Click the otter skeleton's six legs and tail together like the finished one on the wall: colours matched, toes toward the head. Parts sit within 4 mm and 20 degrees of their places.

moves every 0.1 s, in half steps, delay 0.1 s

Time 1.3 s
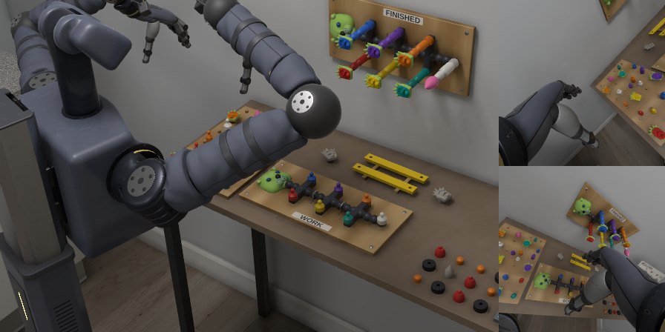C535 R494718637500600500579500561096t515488623i521606624m504606625r487607622l472604602e515688554 L432734707500600500420500439096t515512623i521394624m504394625r487393622l472396602e347722722

hold
B496500502
B484500508
B470500516
B457499522
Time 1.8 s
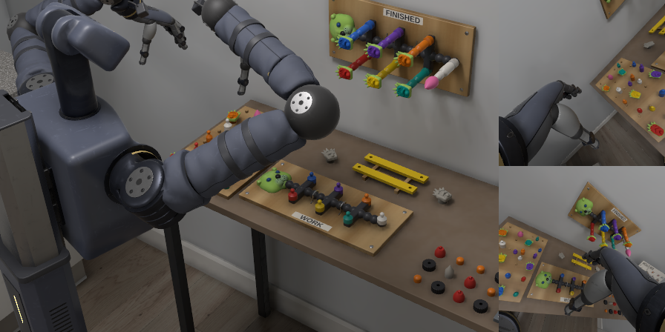C535 R491719637499600500579501562096t515488623i521606624m504606625r487607622l472604602e513688553 L428735705499600500421499438096t515512623i521394624m504394625r487393622l472396602e344722720

B448499527
L494498496 B443498528
B444499528
B449499525
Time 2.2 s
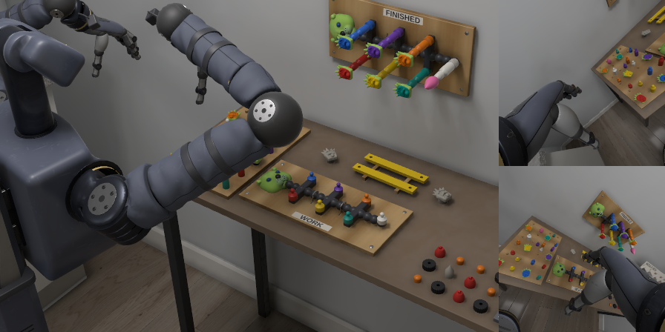C535 R467718629500600500573500568096t515488623i521606624m504606625r487607622l472604602e499688549 L399734692500600500427500432096t515512623i521394624m504394625r487393622l472396602e317722702

B458499521
B471499515
B486500506
L508502506 B497500496
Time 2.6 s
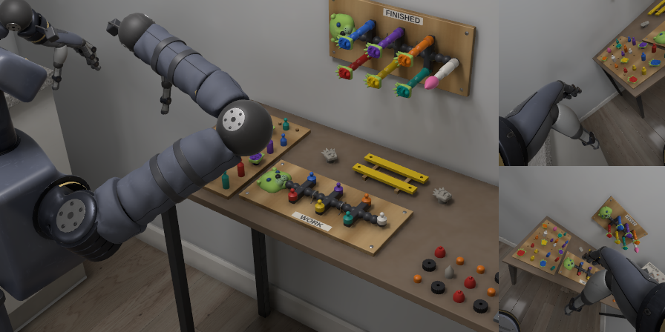C535 R451717622500600500569499572096t515488623i521606624m504606625r487607622l472604602e486688544 L380734681500600501431501428096t515512623i521394624m504394625r487393622l472396602e294722684

B501500486
B501500474
L500498496 B500500463
R498498494 B500500453
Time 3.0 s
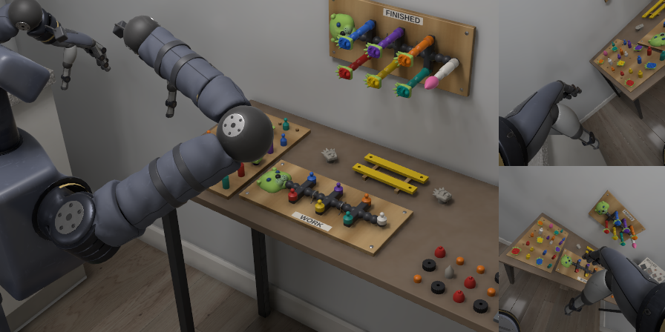C535 R456718618500600500573500568096t515488623i521606624m504606625r487607622l472604602e485688539 L388734681500600500427500432096t515512623i521394624m504394625r487393622l472396602e299722687

R502500496 L502500498 B500500444
B500500436
B500500430
L500498498 B500500426
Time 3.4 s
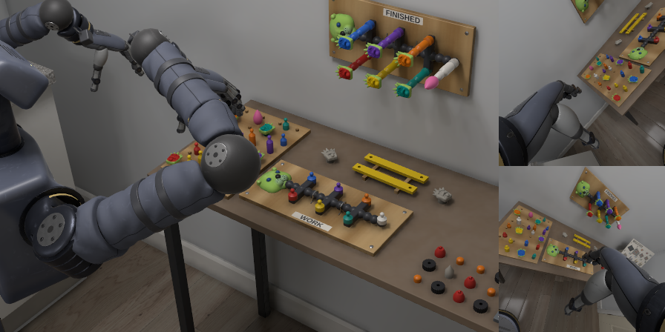C535 R465718600500600500584500554096t515488623i521606624m504606625r487607622l472604602e480688518 L409734674500600500416500446096t515512623i521394624m504394625r487393622l472396602e322722696

L500498498 B500500424
R500498498 B500500424
B500500425
B500500428
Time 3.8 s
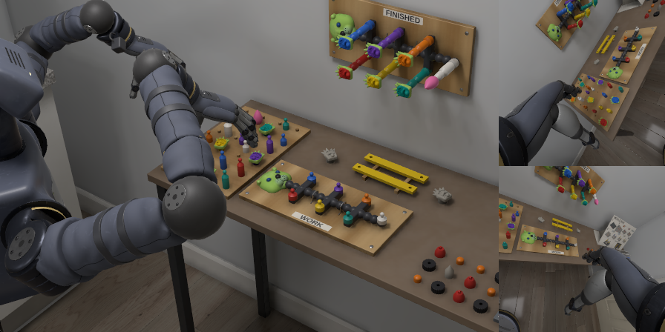C535 R471718572500600500595500531096t515488623i521606624m504606625r487607622l472604602e463688486 L437734658500600500405500470096t515512623i521394624m504394625r487393622l472396602e362722701

R498500500 B500500433
B500500440
B500500449
B500500459
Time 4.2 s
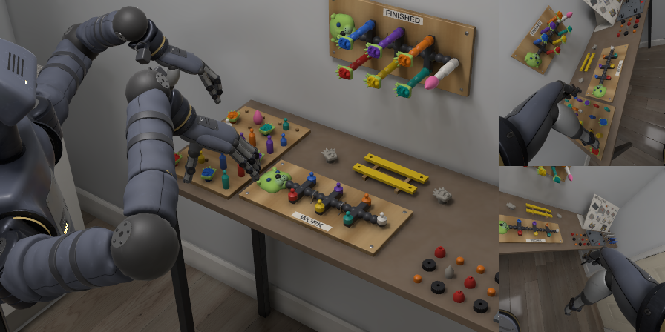C535 R472718551500600500599500512096t515488623i521606624m504606625r487607622l472604602e448688469 L454734642500600500401500488096t515512623i521394624m504394625r487393622l472396602e389722699

L498500502 B500500470
R500500502 B500500481
L498500502
R500500504
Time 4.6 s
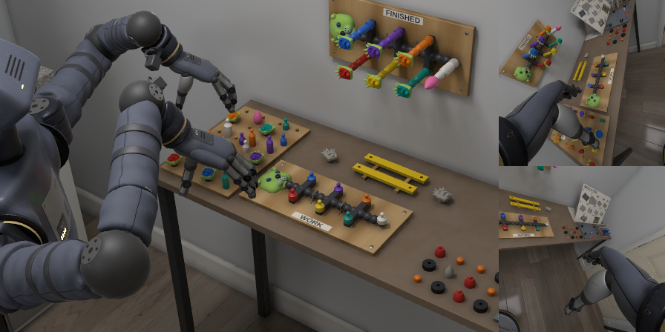C535 R471718544500600500600500506096t515488623i521606624m504606625r487607622l472604602e442688463 L459734636500600500400500494096t515512623i521394624m504394625r487393622l472396602e397722697

L498500502
hold
hold
hold
Lm500501500
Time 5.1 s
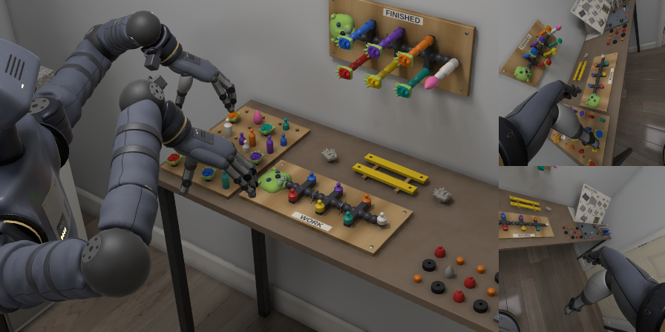C535 R471718545500600500600500506096t515488623i521606624m504606625r487607622l472604602e442688464 L459734637500600500400500494096t515512623i521394624m504394625r487393622l472396602e397722697

Li498500500m500515500r500508501l500501501
Li496500500m500547485r500538496l502520507
Li495500500m501555465r502563471l505552499
Lm502543453r502555450l507563472
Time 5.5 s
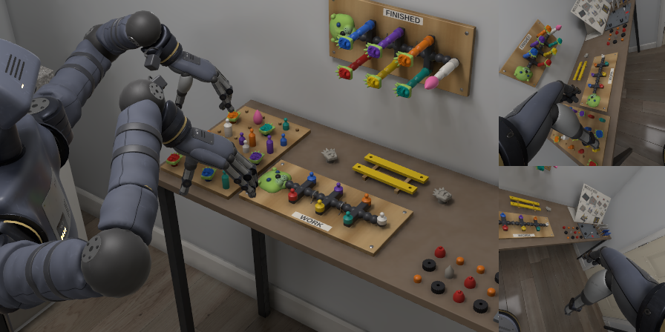C535 R471718545500600500600500506096t515488623i521606624m504606625r487607622l472604602e442688464 L459734637500600500400500494081t515512623i517394624m504438611r487432617l474418609e397722697

Li498500500m502519463r502528451l505543452
Lr501505472
Ll500500481
Lr500500497
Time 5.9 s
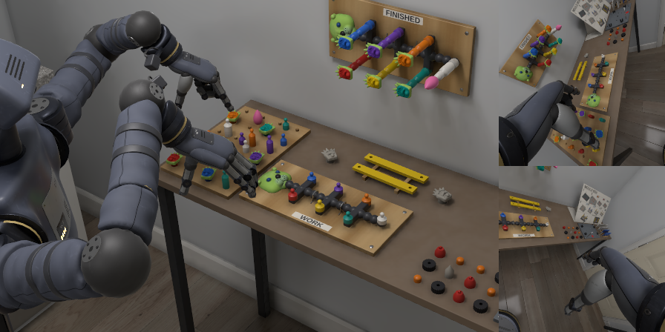C535 R471718545500600500600500506096t515488623i521606624m504606625r487607622l472604602e442688464 L459734637500600500400500494071t515512623i516395624m506457575r490460568l478461562e397722697

L501496512t500492501i500508501r500500498l501500498
L504488532t500488501i500511501
L505486554t500487501i500512501
L506490574t500487500i500513500
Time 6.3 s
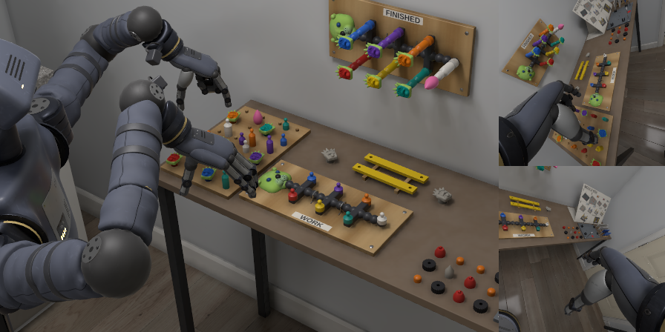C535 R471718545500600500600500506096t515488623i521606624m504606625r487607622l472604602e442688464 L460733641500600500400500494057t515503624i516404625m506457575r490460566l479461560e394723698

L509494590t500487500i500514500
L512496600t500487500i500513500
L512498604t500487500i500513500
L510500604t500489500i500511500
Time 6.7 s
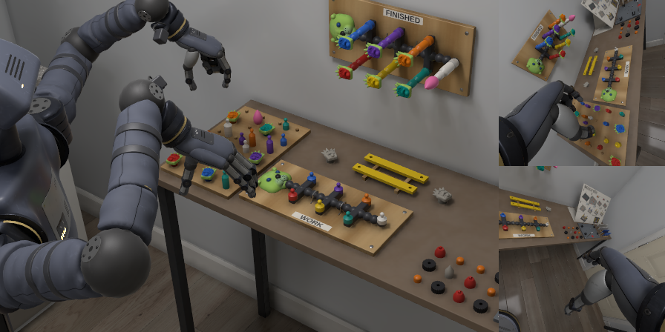C535 R471718545500600500600500506096t515488623i521606624m504606625r487607622l472604602e442688464 L462731664500600500400500494032t515486624i516422625m506457575r490460566l479461560e379725700

L510508604t500491500i500505500
L510520602t500499500i500504500
L509538594t500498500i499502500
L509556584t500497499i500505499
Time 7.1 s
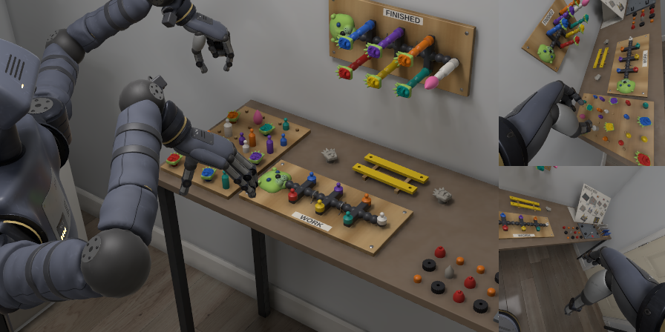C535 R471718545500600500600500506096t515488623i521606624m504606625r487607622l472604602e442688464 L464736686500600500400500494022t515480624i516429625m506457574r490460566l479461560e371725700

L508572572t501481495i502518495m500500497r500500498l500500498
L507584558t500495499i500505499m500500499r500500499l500500499
L504592542t501486497i501513497m500500498r500500498l500499498e472504500
L504598530t499509503i498489503m500500502r500500501l500500501
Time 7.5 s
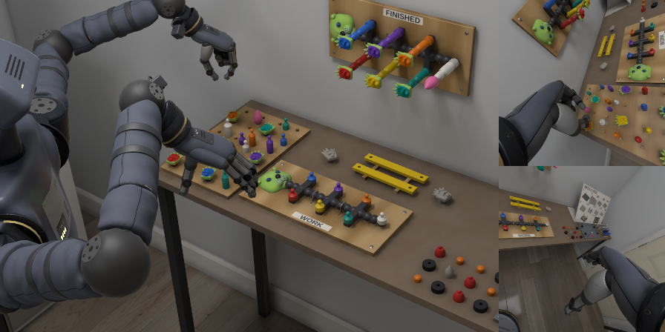C535 R471718545500600500600500506096t515488623i521606624m504606625r487607622l472604602e442688464 L465754700499600500400499494005t516469622i516439623m506457573r490460565l479461559e364725699

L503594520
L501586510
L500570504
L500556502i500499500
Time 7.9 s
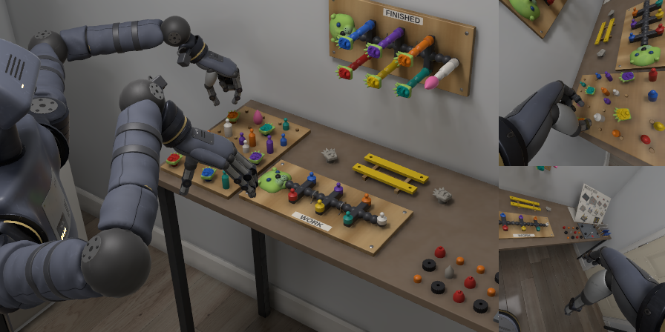C535 R471718545500600500600500506096t515488623i521606624m504606625r487607622l472604602e442688464 L466773703500600500400500494018t515476625i515430625m506457574r490460566l478461560e362725699

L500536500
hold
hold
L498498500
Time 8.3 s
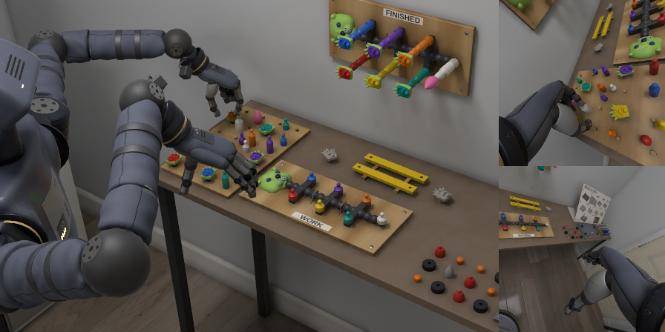C535 R471718545500600500600500506096t515488623i521606624m504606625r487607622l472604602e442688464 L466778703500600500400500494018t515477625i515430625m506457574r490460566l478461560e362725699

hold
L506500504
L521504509
L529506512
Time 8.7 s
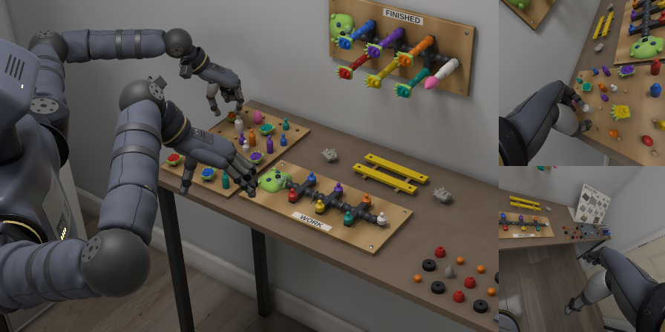C535 R471718545500600500600500506096t515488623i521606624m504606625r487607622l472604602e442688464 L468778704500600500400500494018t515477625i515430625m506457574r490460566l478461560e364725699

L531504514
L525512513
L510526505
L502538500
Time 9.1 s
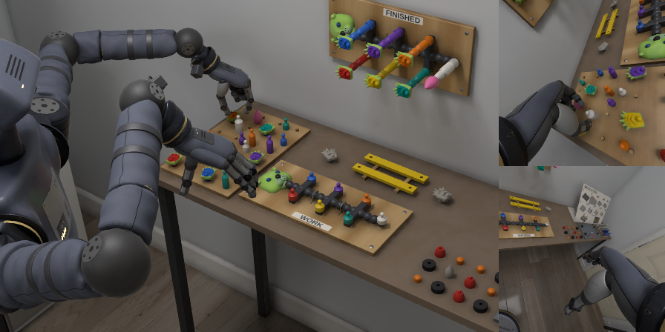C535 R471718545500600500600500506096t515488623i521606624m504606625r487607622l472604602e442688464 L473781706500600500400500494018t515477625i515430625m506457574r490460566l478461560e369727700

L500542500
L500534500t500493500i500505500
L498520500
L498508500t500493500i500505500
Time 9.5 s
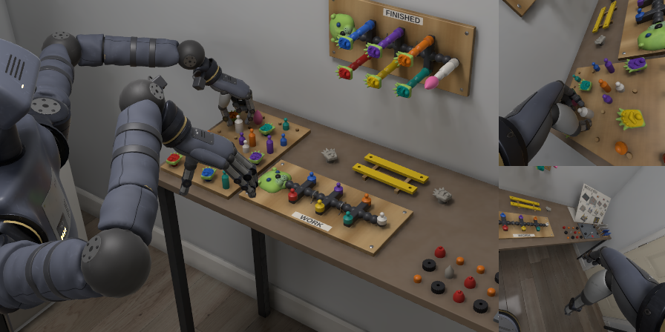C535 R471718545500600500600500506096t515488623i521606624m504606625r487607622l472604602e442688464 L473789706500600500400500494012t515472625i515433626m506457574r490460566l478461560e370727700

L500502500t500494500i500505500
Lt500495500i500505500
Lt500497500i500503500
L500492500t501492498i501508498m500500499r500500499l501500499
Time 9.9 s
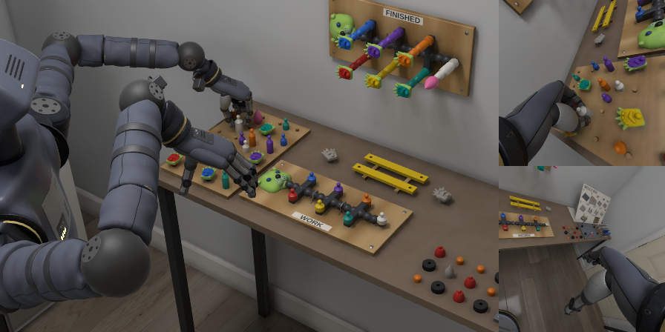C535 R471718545500600500600500506096t515488623i521606624m504606625r487607622l472604602e442688464 L473789706500600500400500494007t514469625i515436626m506457574r490460566l478461560e370727700

L500480500t502485495i502515495m500500497r500500497l501500497
L500462498t503479492i504520492
L502446494m500500497r500500497
L517440477t502479492i503520492m500500497r500500497l501499497
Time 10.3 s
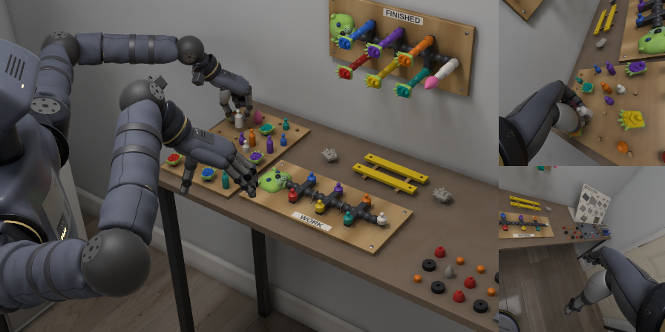C535 R471718545500600500600500506096t515488623i521606624m504606625r487607622l472604602e442688464 L473781706500600500400500494005t515467624i517437625m506457571r490460563l479461557e369726700

L537446452i502520493m500500497
L554462431m500500497r500500497
L564482420500500498500t503479493m500500497r500499497l500500498
L565496414
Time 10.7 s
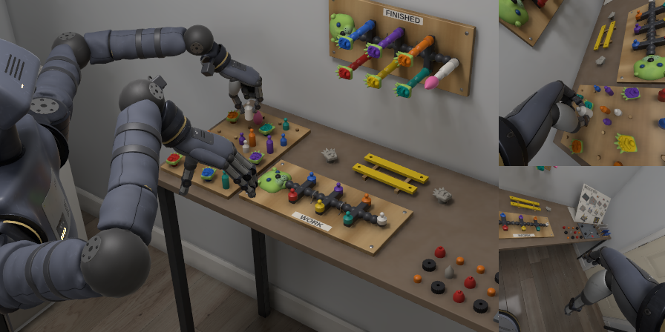C535 R471718545500600500600500506096t515488623i521606624m504606625r487607622l472604602e442688464 L484773692501600500400501494005t514467624i515437625m507457568r490460560l479460554e380729700

L565500412m500500497r500499497l500500498e576510494
L567500412e581506487
L567498412t504479493m500500497r500499498l500499498
L565500414
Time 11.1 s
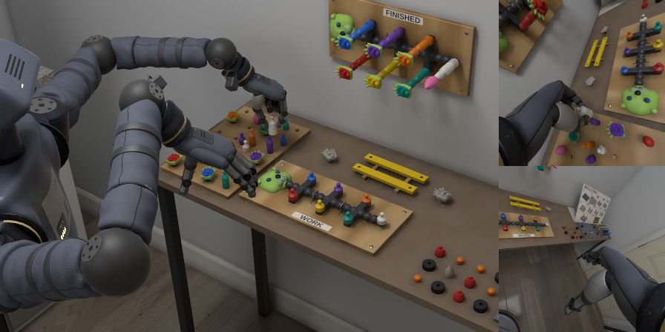C535 R471718545500600500600500506096t515488623i521606624m504606625r487607622l472604602e442688464 L496773675501600500400501494005t514467624i515437625m507456565r490459557l479460552e393730698

L565500414
L565500414m500499499r499498499l500499499
L567500414500500498500
L567500414e582498453
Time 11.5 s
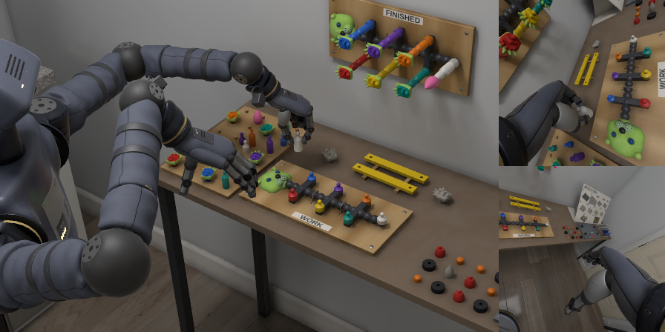C535 R471718545500600500600500506096t515488623i521606624m504606625r487607622l472604602e442688464 L511773656501600500400501494005t514467624i515437625m507456563r490458556l478459551e412732692

L565500412e583496445
L565498412
L565500414
L565500414
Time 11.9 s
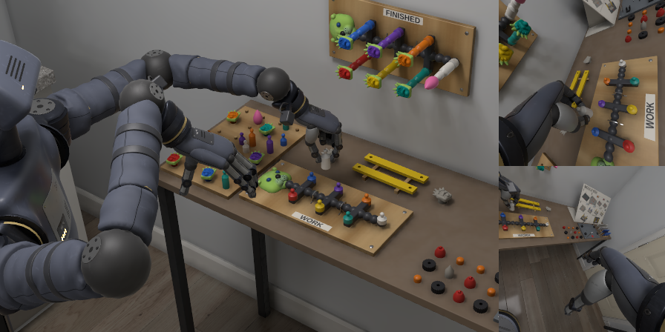C535 R471718545500600500600500506096t515488623i521606624m504606625r487607622l472604602e442688464 L528773635501600500400501494005t514467624i515437625m507456563r490457556l478459550e434733676

L565500414500500498500
L565500414
L565500414
L562500418e551492405
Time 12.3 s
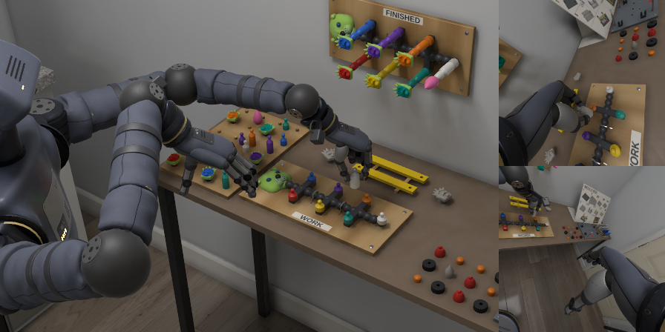C535 R471718545500600500600500506096t515488623i521606624m504606625r487607622l472604602e442688464 L541773618501600500400501494005t514467624i515437625m507456563r490457556l478459550e445733662

L554502427e543490407
L541512448e526498428
L523526473
L510526491
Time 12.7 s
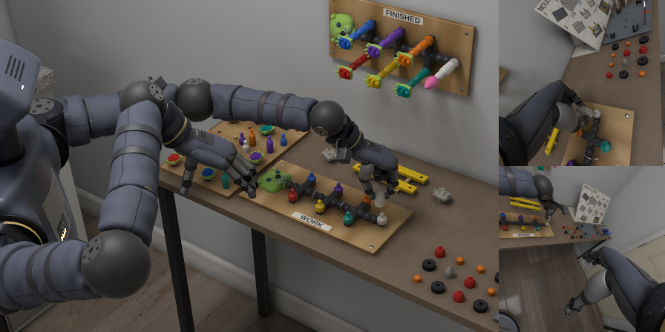C535 R471718544500600500600500506096t515488623i521606624m504606625r487607622l472604602e442688464 L552775604502600500400502494005t514467624i515437625m507456563r490457556l478459550e455732641

L502512498500500498500
L500500500
hold
hold
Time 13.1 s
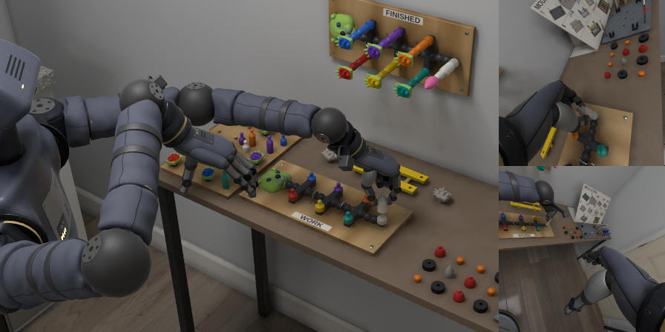C535 R471718545500600500600500506096t515488623i521606624m504606625r487607622l472604602e442688464 L552777604502600500400502494005t514467624i515437625m507456563r490457556l478459550e455733640

L500506502t505474489i505526489
L502514504t505473489i505527489m500499500
L500516502t505472488
L500518500i505528488
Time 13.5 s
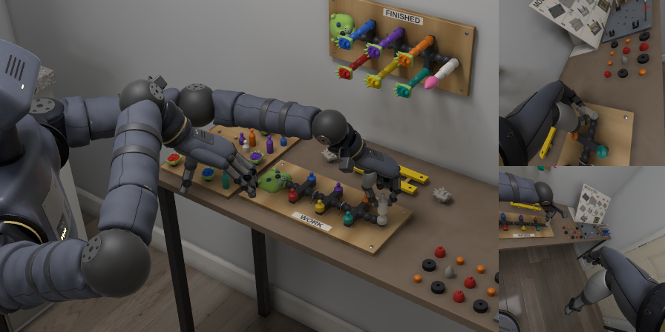C535 R471718545500600500600500506096t515488623i521606624m504606625r487607622l472604602e442688464 L552779604502600500400502494005t515466624i515437625m507455563r490457556l478459550e455734640

L500522502500500502500
L500524504
L500534504500500504500
L500542504502498506500
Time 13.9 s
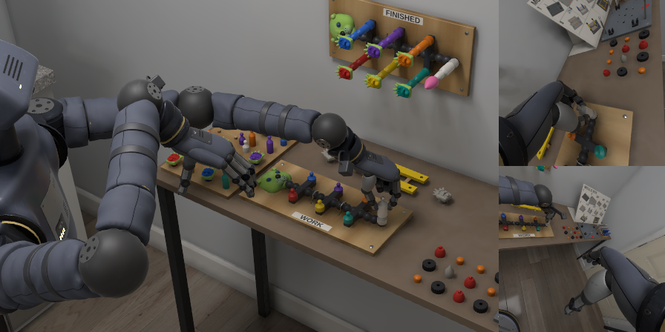C535 R470718545500600500600500506096t515488623i521606624m504606625r487607622l472604602e442688464 L552781604503600500400503495005t515466624i518437626m507455563r490457556l478459550e455736640

L500542504t503473489
hold
L500540506500500506500
hold
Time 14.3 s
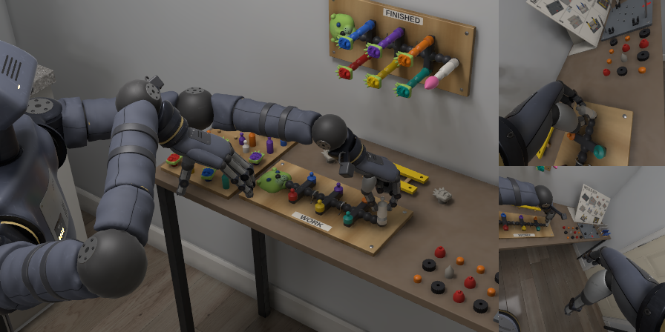C535 R470718544500600500600500506096t515488623i521606624m504606625r487607622l472604602e442688464 L552781604502600500400502494005t515466624i518437625m507455563r490457556l478459550e455736639

hold
L500524502500500502500
L500510500500500500500t503479492i502521492
L502506500t501493498i500508498
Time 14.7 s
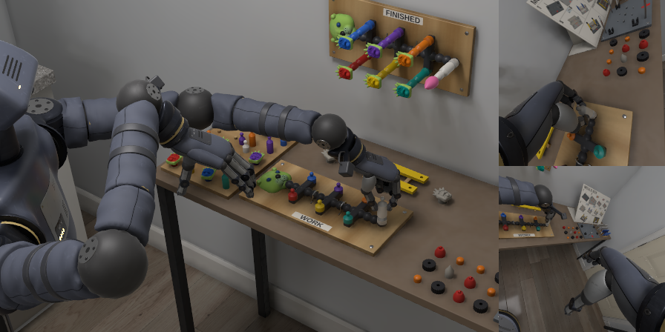C535 R470718545500600500600500506096t515488623i521606624m504606625r487607622l472604602e442688464 L552781604503600500400503494005t514466624i518437625m507455563r490457556l478459550e455736639

L500504500t500501500i500499500
L500504500t500501500i499498500
Lt500502500i500497500
L500500500t500503500i500496500
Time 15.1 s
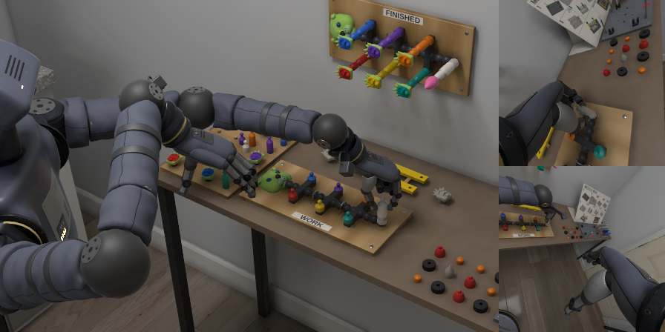C535 R471718545500600500600500506096t515488623i521606624m504606625r487607622l472604602e442688464 L552781604502600500400502494009t514469624i517435626m507455563r490457556l478459550e455736640

L500496500t500509500i499493500m500501505r500502504l501502502
L500486500t501508500i499496500m500502507r500501504l501502505
L500474500t501505500i498498500m500502507r500502507l500501504
L498456500m500500506r500500504l500501506
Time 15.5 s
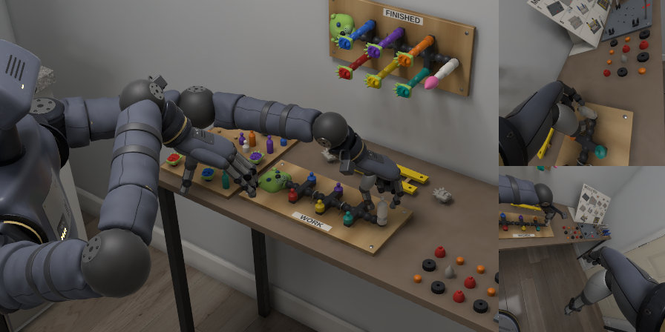C535 R471718545500600500600500506096t515488623i521606624m504606625r487607622l472604602e442688464 L552779604502600500400502494018t515476624i517430626m507456568r490458559l479461554e455735640

L492448502t500498500m499500505r500501506l500500505e497470512
L463458518t500493499i500506499m499500503r500501503e483476553
L432476534t500499500i500501500m500500502r500501503l501500502
L414492545t501492498i501509498m500500499r501500500l501500500
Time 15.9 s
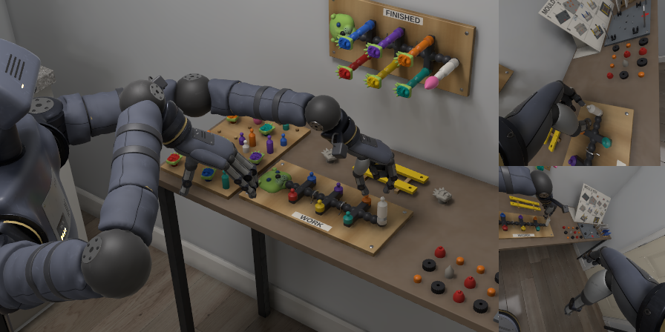C535 R471718544500600500600500506096t515488623i521606624m504606625r487607622l472604602e442687464 L545770608502600500400502494013t515473624i516433625m506457574r490460565l478461559e451730651

L408498547t500502500i499499500m500500501r500500501l501500500
L408500547
L406500545e440498581
L406502545500500504500t500502501
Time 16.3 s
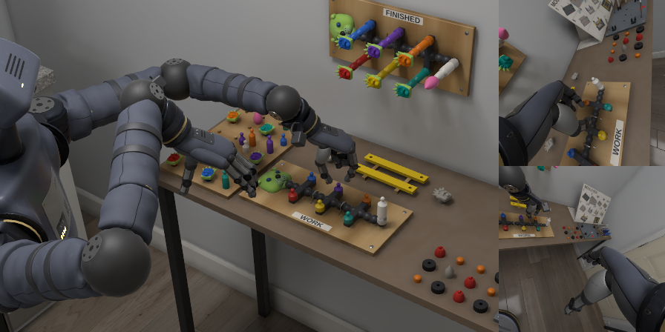C535 R471718545500600500600500506096t515488623i521606624m504606625r487607622l472604602e442688464 L525769618503600500400503494014t515474624i515432625m506457574r490460566l479461559e439731671

L406502545
L406500545
L406500545
L408500545
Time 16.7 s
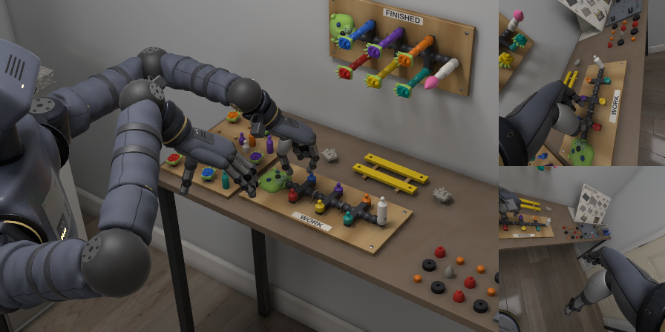C535 R471718545500600500600500506096t515488623i521606624m504606625r487607622l472604602e442688464 L504770627502600500400502494015t515475625i515432625m506457575r490460566l479461559e423732685

L408500547
L406500547
L406502545
L408502545
